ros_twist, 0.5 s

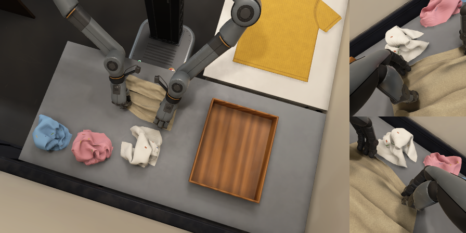R 561 53 18, 0 17 -99, 99 11 2, 0, tips 16 39 124, 24 52 125, 6 51 124, -13 47 121. L 574 213 20, 2 -17 -99, -100 2 -2, 52, tips 17 -13 124, 27 -81 125, 6 -81 125, -16 -82 121. Base. Camera 787 349 1165, -19 -6 -98, -30 95 0

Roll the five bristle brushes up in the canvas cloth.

right_twist: {linear: {x: 0.000, y: 0.000, z: 0.000}, angular: {x: 0.00, y: 0.00, z: 0.00}}
right_gripper: {position: 0.000}
right_thumb: {thumb_x: 0.000, thumb_y: 0.000, thumb_z: 0.000}
right_index: {index_x: 0.000, index_y: 0.000, index_z: 0.000}
right_middle: {middle_x: 0.000, middle_y: 0.000, middle_z: 0.000}
right_ring: {ring_x: 0.000, ring_y: 0.000, ring_z: 0.000}
left_twist: {linear: {x: -0.001, y: 0.001, z: -0.009}, angular: {x: 0.00, y: -0.01, z: 0.00}}
left_gripper: {position: 0.052}
left_thumb: {thumb_x: 0.000, thumb_y: 0.000, thumb_z: 0.000}
left_index: {index_x: 0.000, index_y: 0.000, index_z: 0.000}
left_middle: {middle_x: 0.000, middle_y: 0.000, middle_z: 0.000}
left_ring: {ring_x: 0.000, ring_y: 0.000, ring_z: 0.000}
cmd_vel: {linear: {x: 0.000, y: 0.000}, angular: {z: 0.000}}
